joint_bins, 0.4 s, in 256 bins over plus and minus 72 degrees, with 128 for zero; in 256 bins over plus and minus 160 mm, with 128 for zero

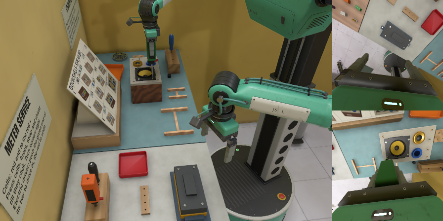R joints 19 63 -34 116 62 -90 -124, 451 -384 300, 0 0 -100, -29 -96 0, 42. L joints 54 52 -64 105 68 -91 48, 549 291 333, 0 0 -100, 0 -100 0, 110. Torso joints 929. Base. Camera 938 737 963, -34 -68 -65, -89 46 -1

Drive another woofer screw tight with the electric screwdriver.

128 128 128 128 128 128 128 74 128 128 128 128 128 128 128 255 128 128 128 128
